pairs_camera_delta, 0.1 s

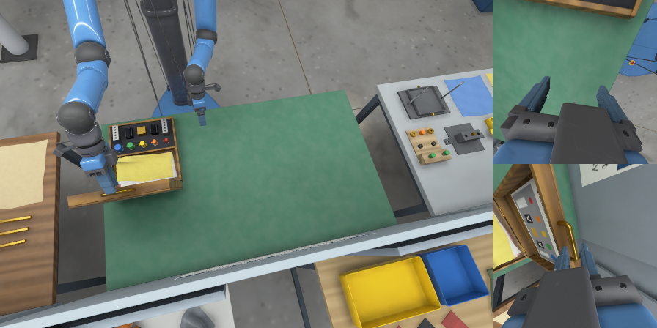R -399 65 754, 6 81 59, 21 57 -80, 24. L -206 -225 1165, -3 52 85, -22 -84 50, 92. Base. Camera 1166, 7 -34 -94

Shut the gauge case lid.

R: position x=+0 y=+12 z=+9 | L: position x=+0 y=+0 z=+0 | base forward=+0 left=+0 turn_left=+0.0
